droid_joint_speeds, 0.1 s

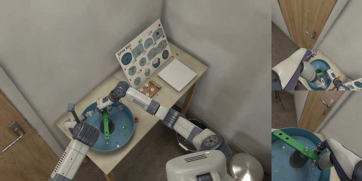R joints 46 17 -26 66 56 -74 -34, 671 -133 125, -4 7 -100, 63 78 3, 18, tips 15 29 124, 23 63 125, 6 62 124, -10 43 56, -22 42 51. L joints 113 36 -86 108 -103 83 -30, 577 52 492, 38 -68 -63, -56 -71 42, 96, tips 15 12 123, 21 -106 124, 4 -106 125, -13 -107 122, -28 -104 102. Torso joints 767. Camera 88 241 1470, 35 -39 -85, -74 -67 0

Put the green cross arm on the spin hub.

[-0.01, -0.01, 0.00, -0.06, 0.00, 0.04, -0.05, 0.96, -0.005, 0.008, -0.014, 0.000, 0.000, 0.000, -0.009, 0.014, 0.008, 0.000, 0.000, 0.000, 0.000, 0.000, 0.000, 0.00, 0.00, 0.00, -0.01, 0.00, 0.00, 0.00, 0.00, 0.000, 0.000, 0.000, 0.000, 0.000, 0.000, 0.000, 0.000, 0.000, 0.000, 0.000, 0.000, 0.000, 0.000, 0.000, 0.000]
